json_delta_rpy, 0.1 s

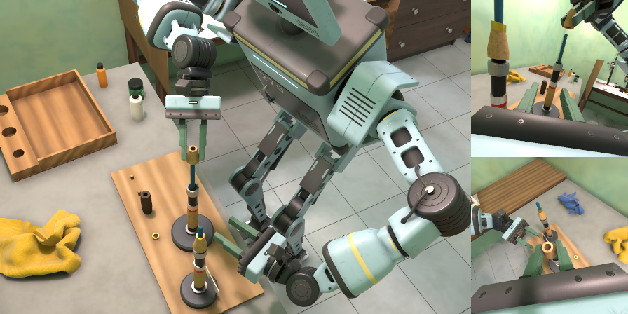R 526 111 321, 44 55 -71, 78 -63 0, 26. L 523 230 172, 19 -98 0, -98 -19 -1, 44. Base. Camera 920 620 1061, -47 -46 -75, -75 66 7

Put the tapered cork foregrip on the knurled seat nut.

{"right": {"position": {"x": 0.0, "y": 0.1, "z": -4.1}, "rotation": {"roll": 0.0, "pitch": 0.0, "yaw": 0.5}, "grip": 0.01}}
